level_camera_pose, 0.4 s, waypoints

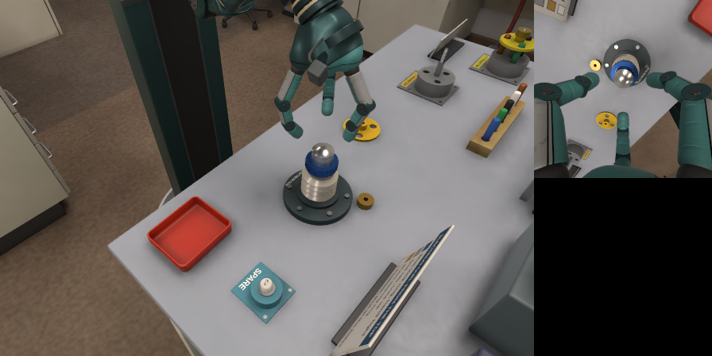R 79 344 420, 6 99 -12, -73 13 67, 69, tips 0 -43 152, 37 21 152, -37 21 152. Base. Camera 516, -2 74 67, 100 2 0
R520586355506599488427513567069t500500500i500500500m500500500 B500500500

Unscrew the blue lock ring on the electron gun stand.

R520603353495600505431493572072i501501500m499501500
